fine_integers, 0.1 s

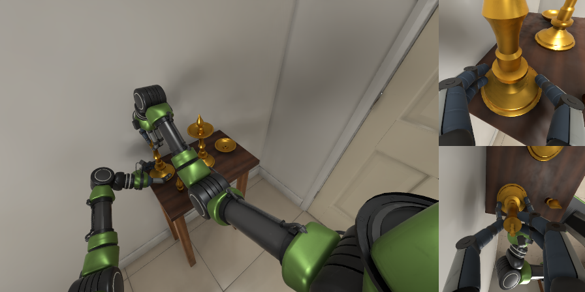R 728 24 985, 0 0 -100, -84 -55 0, 20, tips 0 -20 145, 12 17 147, -12 18 146. L 720 28 830, 59 -66 -46, -78 -62 -11, 79, tips 0 49 145, 12 -46 147, -12 -49 146. Base. Camera 113 -29 1478, 69 -26 -67, -36 -93 0
72806,2376,98458,27633,-14918,-2,2041,0,-1984,14492,1152,1740,14657,-1151,1794,14636,72022,2791,82970,21370,-11217,13729,7897,0,4868,14550,1151,-4608,14702,-1152,-4869,14639,0,0,0

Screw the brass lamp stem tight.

72821,2415,98660,28072,-14071,-4,556,0,-1052,14154,1151,981,14365,-1151,1038,14379,71939,2819,82591,21430,-11235,13670,7883,0,4862,14585,1151,-4647,14702,-1152,-4651,14653,0,1,1
